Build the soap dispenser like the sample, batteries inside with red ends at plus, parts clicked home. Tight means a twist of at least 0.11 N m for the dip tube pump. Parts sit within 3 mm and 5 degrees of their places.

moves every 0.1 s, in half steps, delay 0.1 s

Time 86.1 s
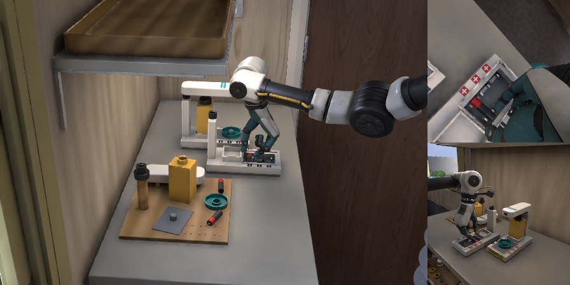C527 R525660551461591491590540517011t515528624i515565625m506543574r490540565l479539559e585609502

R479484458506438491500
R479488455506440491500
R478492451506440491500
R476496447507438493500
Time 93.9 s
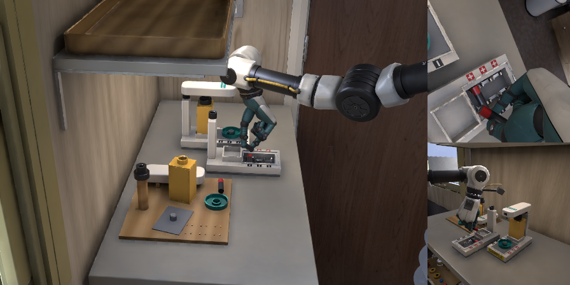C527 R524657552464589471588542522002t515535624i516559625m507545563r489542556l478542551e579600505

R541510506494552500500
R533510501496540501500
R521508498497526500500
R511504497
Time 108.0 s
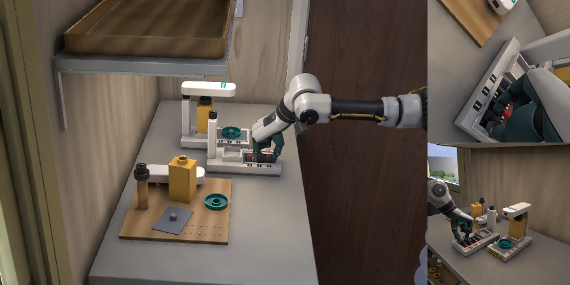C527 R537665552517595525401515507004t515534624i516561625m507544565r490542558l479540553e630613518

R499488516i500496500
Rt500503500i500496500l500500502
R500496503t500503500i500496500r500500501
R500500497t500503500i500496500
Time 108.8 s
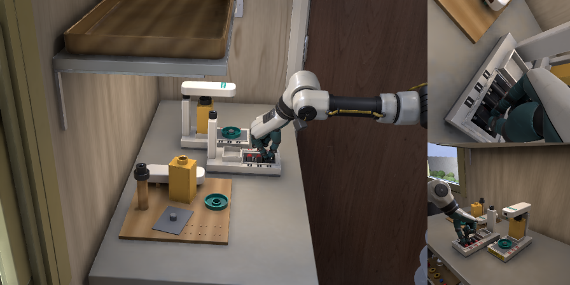C527 R537666555516595525401515507000t515540625i516553626m506543574r490540566l479539560e629614518

R503524497r500500497
R504520499m500500497r500500497l501500497
R503514500m500500497r500500497
Rr500501498l500501498
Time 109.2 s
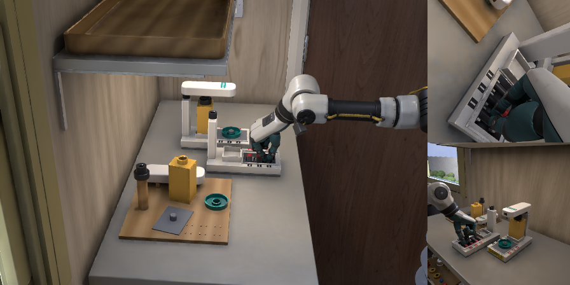C527 R536667554516595526401514507000t514541624i517552626m506543570r490540563l479539557e628615517

hold
hold
R504506499t501504499i500496499
R504498499t500501500i500499500r500499500
R503492500t500497500i500502500l501499501
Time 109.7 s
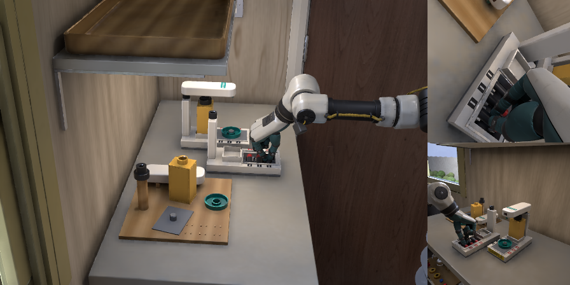C527 R537667554516595525401515507000t514541624i517553626m506543569r490541561l478540556e629614517

R501484499t500495500i500503500
R496464487499500501500t500497500i500504500m500500501r500500501
R487448476499502504500i499505500m500500503r500500502l500500502
R485450475t501500500i499505500m500500504r500500503
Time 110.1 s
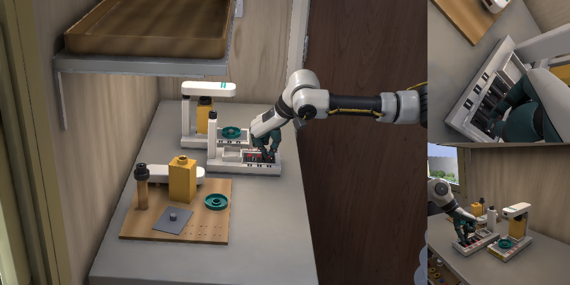C527 R536661553515596524401514508000t514537625i517552626m506543570r490540563l479539557e629612520

R488466480499502501500i499504500l500500502
R491484489i499504500m500500502r500500502
Ri499504500l500500501
Ri499505500
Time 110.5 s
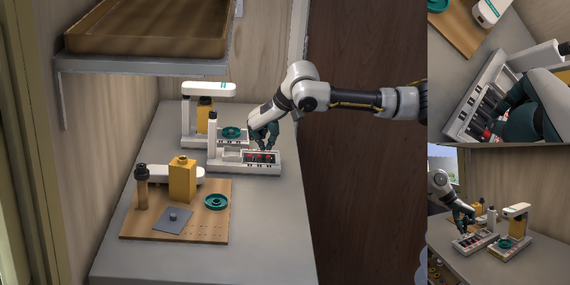C527 R534657550515596524401513509000t515537625i517552626m506543574r490540565l479539559e628612520

R501496499i499505500
Ri499505500
Ri499507501
Rt500495501i499513502m500500505
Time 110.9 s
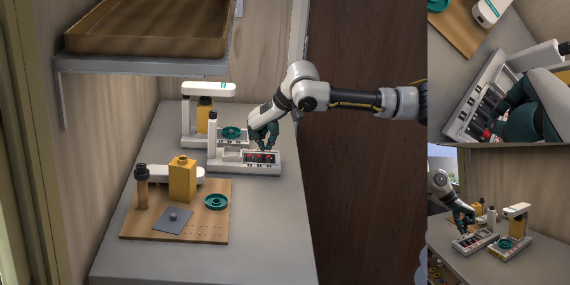C527 R534657550515596524401513509000t515537625i516552626m506543574r490540565l478539559e628612520

Rt499480503i501525503m499505523
Rt500463502i502541501m499522542
Rt500458498i506541498m500555544
Rt501470495i504527497m501552527
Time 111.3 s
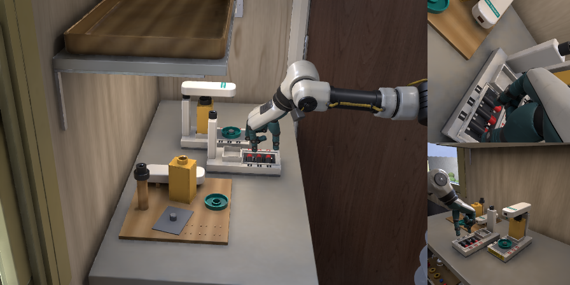C527 R534657550515596524401513509059t515503627i519589628m505566618r490540565l478539559e628612520

Ri503517496m501538508
Rt500494498i503508497m501517499
hold
hold
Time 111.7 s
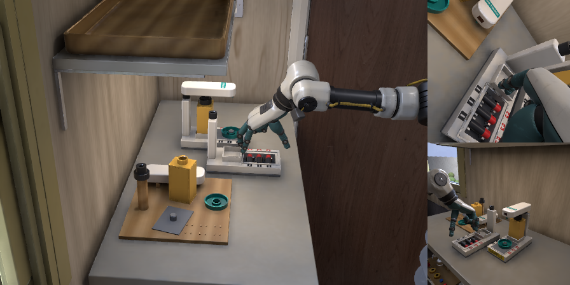C527 R534657550515596524401513509096t515489623i523604625m506604625r490540565l478539559e628612520

hold
hold
R494494489t500510502i500497500m500493501
R487490476499502501500t500517502i500491500m500487501
R475488459497502503500t500516501m500488500
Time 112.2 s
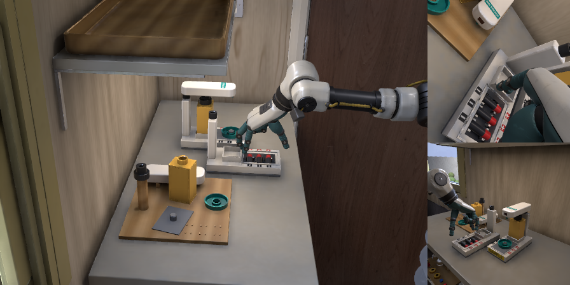C527 R533657549515596523401513509092t515493624i523598627m506602625r490540565l478539559e628612519

R467488445497502503500t500511500m500489500
R462488436497504503500t500510500i501493499m500489500
R461488434497506503500t500513500i500490500m500488500
R461490434496506504500t500512500i500490500m500488500
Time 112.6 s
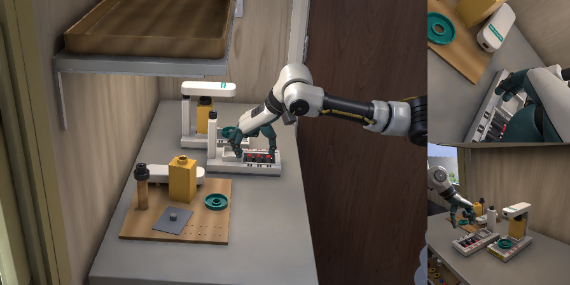C527 R525655536513597521401511512058t515512625i524586626m506584626r490540566l478539559e619621508

R462490433493504504500t500510500i500489500m500488500
R463490431493506504500t500509500i500489500m500488500
R463488431493508507500t500502500i500488500m500494500
R466488431493510507500t500503500i500494500m500495500
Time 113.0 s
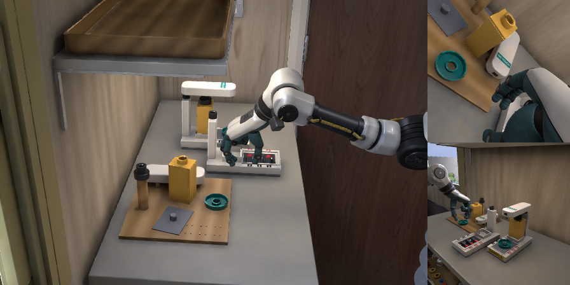C527 R518654524511598516401508515035t515523625i524574626m506571626r490540566l478539559e612626499

R468488433493508507500t500501499i500498499m500498499
R466488431494506506500t500507499i500498499m500496499r500501499l500500499
R465488433494506506500t500502500i500497500m500499500r500501500l501500500
R464488434496506504500t500505499i500496499m500497499r500501499l501500499
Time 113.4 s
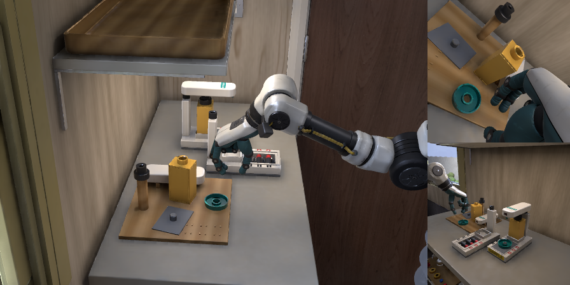C527 R509652508506599510402504521026t515527624i524568625m506567625r490540565l479539559e602631481

R461490437496504504500t500499500i500501500m500501500r500500501l500500501
R455492437496504504500i500501500
R451496441496504504500
R445502450496506504500
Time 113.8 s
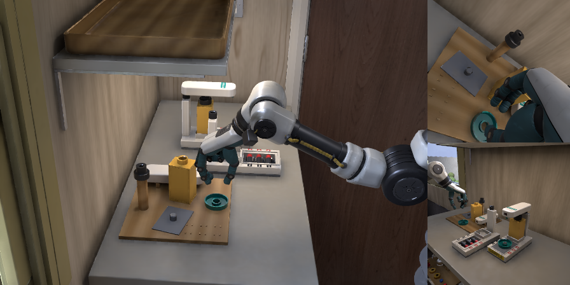C527 R501651497504600507403502523026t515527624i524568625m506568625r490540566l478539560e596630471

R440508459496506504500
R436518471494506503500
R435524484494508503500
R438528495494508506500
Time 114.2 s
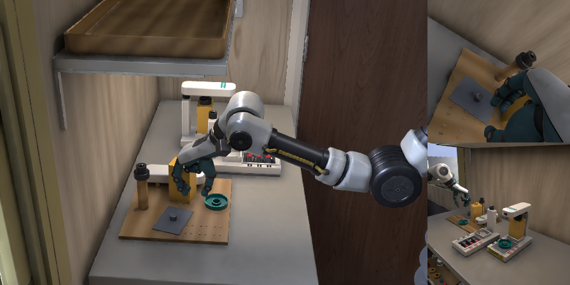C527 R486655489502600503404502529027t515526624i524568625m506568625r490540566l478539560e583624463

R446528501496506504500
R463524503497504503500
R480516503497504503500
R493508502
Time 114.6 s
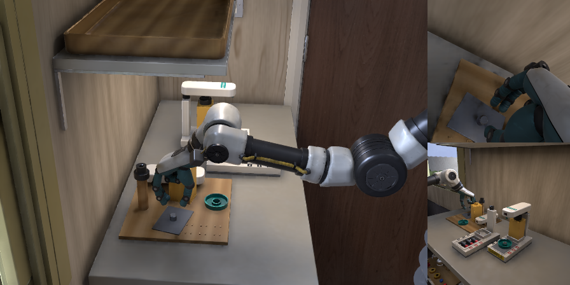C527 R477660490501600500405501532027t515526624i524568625m506568625r490540566l478539560e577619463

hold
R501496499501500501500
hold
R503496497
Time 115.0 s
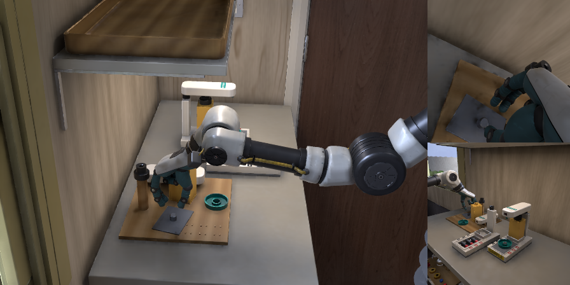C527 R477661490500600500405500532027t515526624i524568625m506568625r490540566l478539560e577619463

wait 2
R501508499
R503522500
R503532500
R503534500t500504500i500496500m500496500
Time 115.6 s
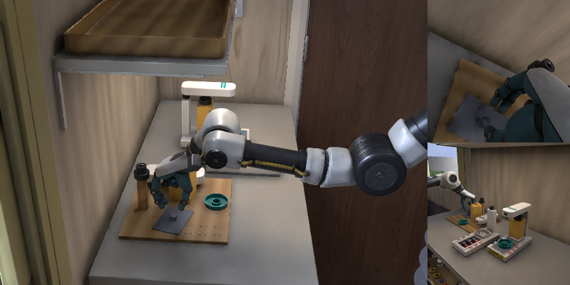C527 R477664490500600500405500532027t515526624i524568625m506568625r490540566l478539560e578620463

R503526497
R503516497i500496500m500496500
R503506497t500503500i500496500m500496500
R501500499t500503500i500496500m500496500
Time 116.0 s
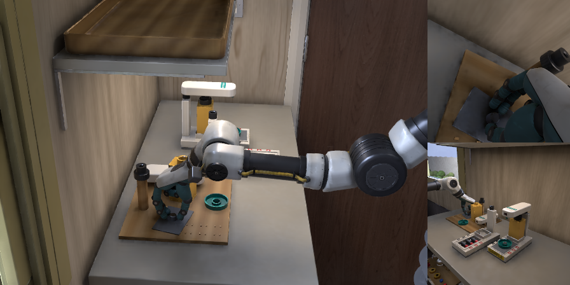C527 R477670490500600500405500532019t515530624i524564625m506564625r490540566l478539560e578620463

Ri500496500m500496500
Rt500503500i500496500m500496500
Rt500503500i500496500m500496500
Rt500504500i500495500m500495500
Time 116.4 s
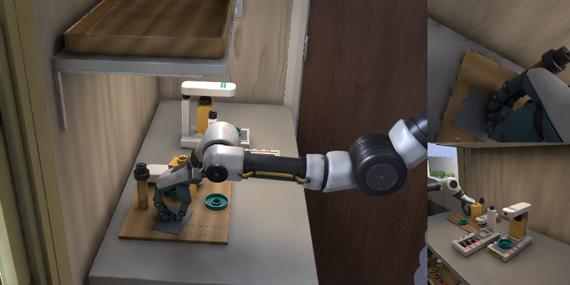C527 R477670490500600500405500532011t515533624i524559625m506559625r490540566l478539560e578620463

Rt500499500i500497500m500501500
Rt500504499i499499499m500498499l501500499
Rt501509497i499498498m500497498r500500498l501500497
Rt501511497i499497499m500495498r500500497
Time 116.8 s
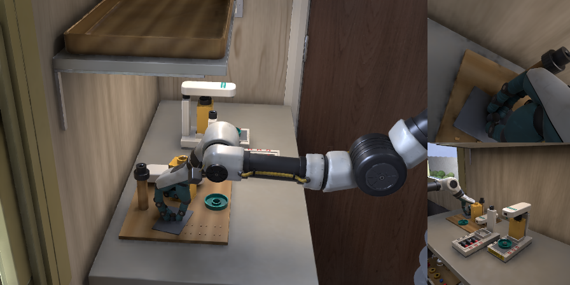C527 R477670490500600500405500532010t515533624i523558625m506558625r490540565l479539559e578620463

R503494497t501508498m500497498
R510484493503504500500m500496498r500500497l500500497
R521474487504512501500i499496498
R551468479507530501500t500507498r499500497
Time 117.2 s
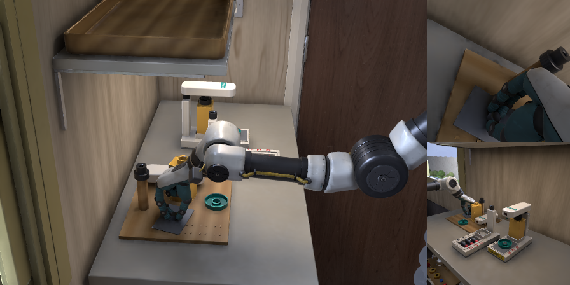C527 R478669489500600501406500534009t516534624i524558626m507558625r491540562l479539556e578620463

R579468482510544501500r499500497l501501498
R591474510509552503500t500509497m499495498l501501498
R587480545504550501500t501510497i499495499m499494498r500501497l500501498
R576484577500544500500l500501498
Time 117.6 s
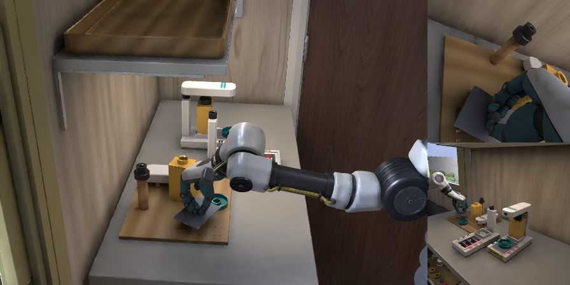C527 R496663491499600506423496564009t515534624i523558625m506558625r490540559l479540553e592630456

R562484594496538501500
R554484600494534503500r500501499l500501499
R551484600496534501500
R551482594497538500500
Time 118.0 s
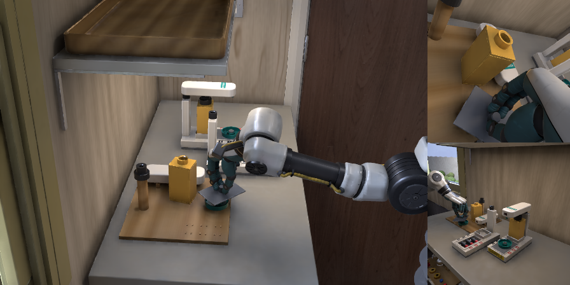C527 R507661511499600503443497582008t515534624i523557625m506558625r490542557l478542551e598632470

R555482595497542500500t500510497r500501499
R558482592499546499500
R560484591500548497500
R558486592501548499500
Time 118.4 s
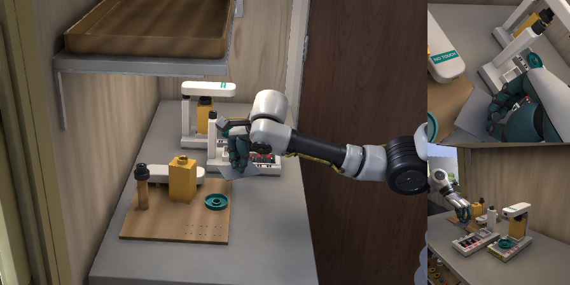C527 R519658531500600501472499596008t515534624i523557625m506558625r490542556l478542551e601629484

R555488592500546500500
R551490591500540500500
R545494583499534501500
R532498562499524501500
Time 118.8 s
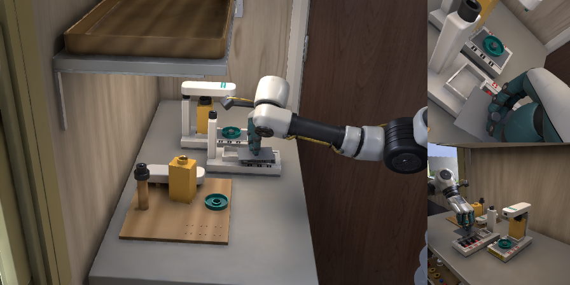C527 R529657550500600501501499600008t515534624i523557625m506558625r490542556l478542551e604624497

R522502538500514500500
R510500515500506500500
hold
hold
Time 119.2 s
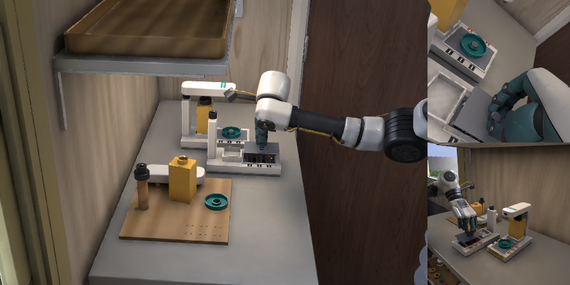C527 R532658556500600500508500600008t515534624i523557625m506558625r490542556l478542551e605623500

R500502497503500497500
R501510499504498496500
R500520497506498497500
R501522496506498497500
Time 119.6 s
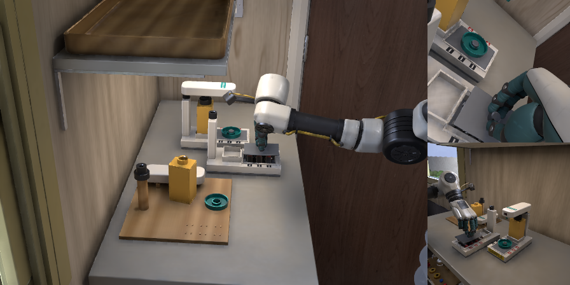C527 R532659556501600502507498600008t515534624i523557625m506558625r490542556l478542551e604623499

R501520496
R501514499
R500508497
R497502494
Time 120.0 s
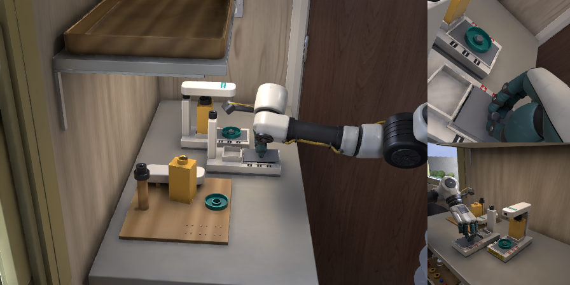C527 R532664556503600504506496600008t515534624i523557625m506558625r490542556l478542551e604624497

R497498494500500503500
R500498497496500504500
R501498499494500506500
R501500499494500506500
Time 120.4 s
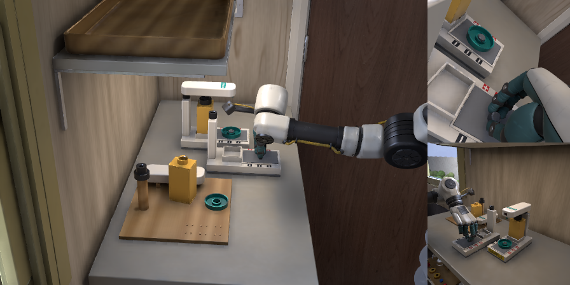C527 R532664555501600502506498600008t515534624i523557625m506557625r490542556l478542551e604624497

R501500499
R501502499497500503500
R501506499
R501512499
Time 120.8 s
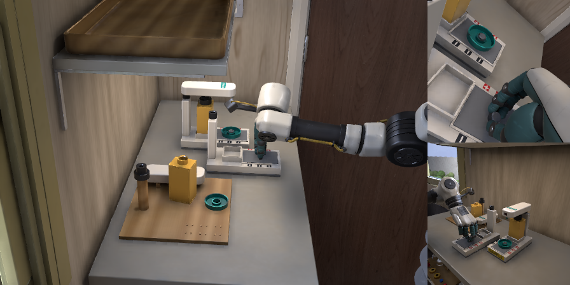C527 R532665555498600500506501600008t515534624i523557625m506557625r490542556l478542551e606624498

R501516499
R501520499
R501522499
R503522497499500499500
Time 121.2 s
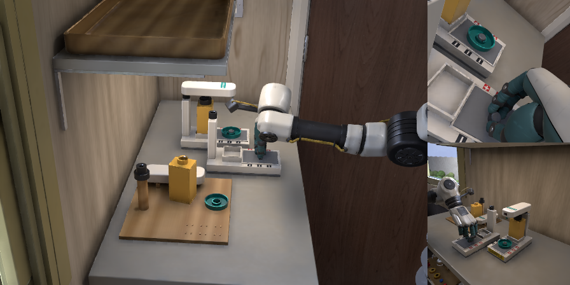C527 R532665555497600500506500600008t515534624i523557625m506557625r490542556l478542551e606624499

hold
hold
R500510497t501508498i500497499m500497499
R501498496t500503500i500499500m500499500
R500486497t500499500i500501500m500501500
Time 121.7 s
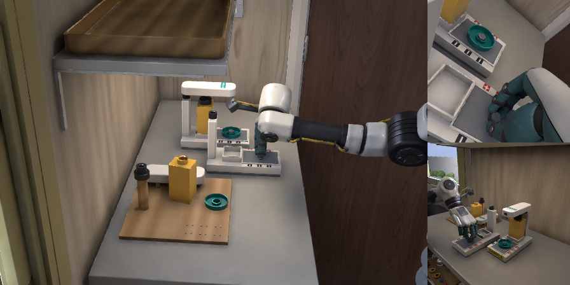C527 R532665555497600500506501600008t515534624i523557625m506557625r490542556l478542551e606624499

R496472493501494499500t500497500i500503500m500503500
R477448478506478500500t500495500i500505500m500505500
R458434457508460500500t500484500i500518500m500518500r500500503l501498502
R441438440508446500500t500475500i500527500m500527500r500499504l501497503
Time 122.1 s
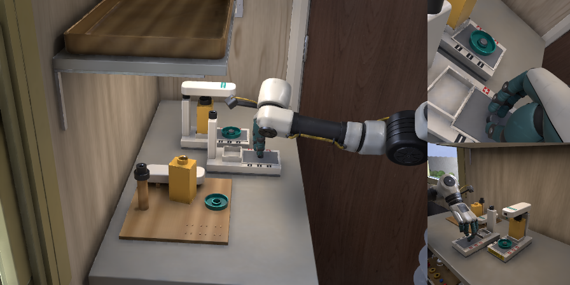C527 R529658553498600501496499600017t515529625i523561625m506562625r490542556l478542551e606624498

R434452430508442500500t500480500i500523500r500500505l500498505
R427466423509442503500r500500504
R425472422507442504500r500500504l500500502
R421472424507442504500l501500502
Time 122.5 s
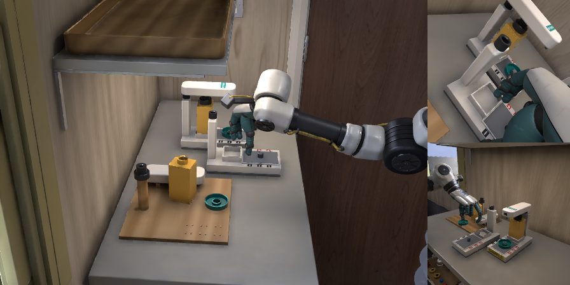C527 R514650539496600506456493590065t515507625i523587626m506587625r490542562l478539556e601627490

R418472426507442504500
R415470432506440506500r500499502l500500502
R417468436506442506500m501500500l500500502
R420468439506444506500
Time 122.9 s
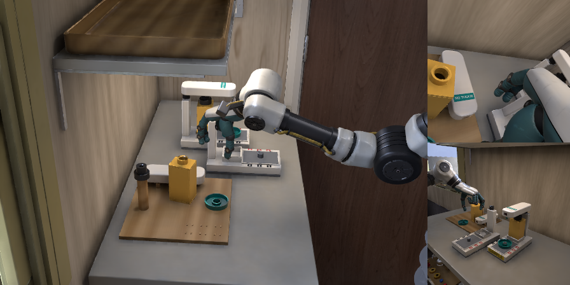C527 R499645526491599508427488567066t515506625i523587626m506587625r490541564l479539558e594626484

R430472443504450507500
R448482456503462506500
R468492469501476504500
R487498487500488503500
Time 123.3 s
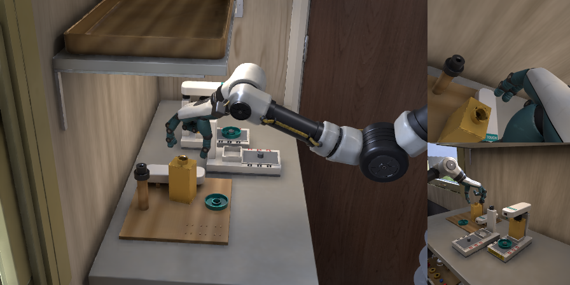C527 R483640514484599507408483536066t515506625i523587626m507587625r490541566l479539559e585622480

hold
R501496499
hold
hold
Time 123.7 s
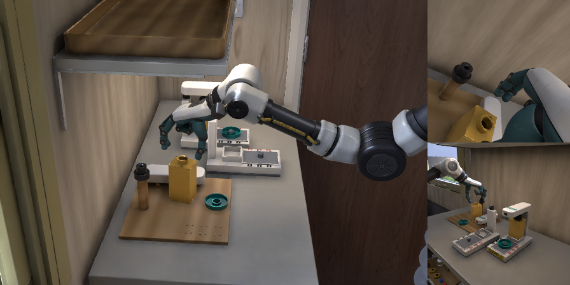C527 R481640513483598506407482533066t515506625i523587626m507587625r490541566l479539559e585621480

R503510497
R504522499
R504530499
R501530499
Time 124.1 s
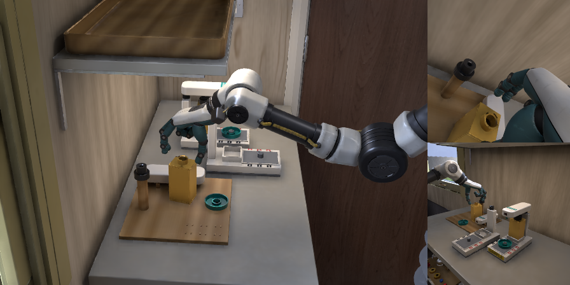C527 R482644513483598506407482533066t515506625i523587626m507587625r490541566l479539559e586622479

R501530499
R503526497t500504500i500496500m500495500
R503518497500500500500
R503512497t500504500i500496500m500495500
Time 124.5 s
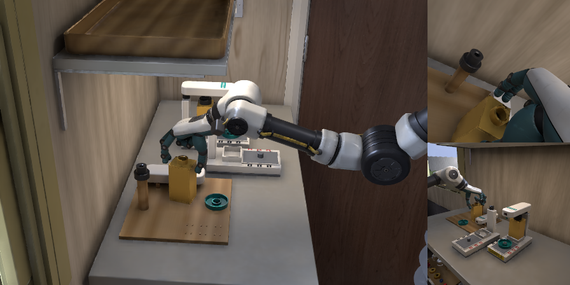C527 R482650513483598506407482533062t515508625i523585626m507585625r490541566l479539559e587623479

R501504499t500504500i500496500m500495500
Ri500495500m500495500
Rt500504500i500495500m500495500
Rt500499500i500495500m500501500
